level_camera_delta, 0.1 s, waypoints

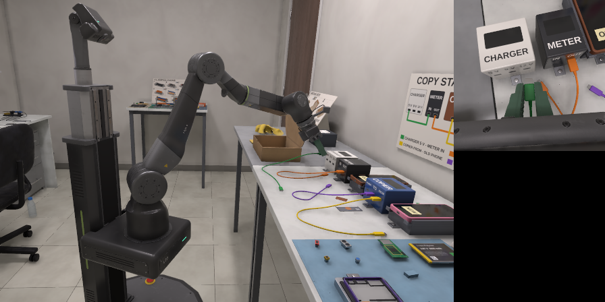R 388 293 1069, 55 83 -4, -7 0 -100, 15. Base. Camera 382, 1 27 96, 100 -4 0

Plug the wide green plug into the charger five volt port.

R511513537500487500485 B500500500
